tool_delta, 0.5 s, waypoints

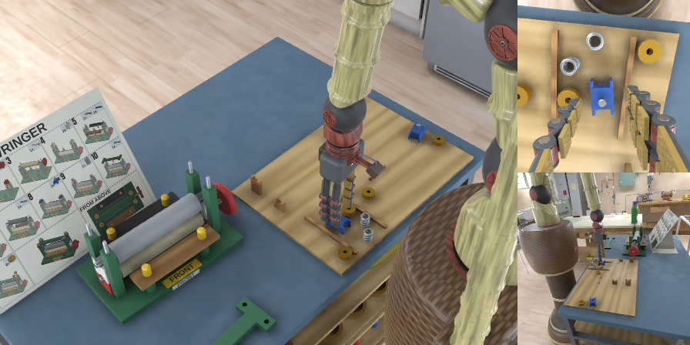R 129 1178 1041, 1 100 0, -61 0 -79, 50. Base. Camera 2110, -3 71 70, 100 4 0

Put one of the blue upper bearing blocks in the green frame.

R499502526500500500488 B500500500
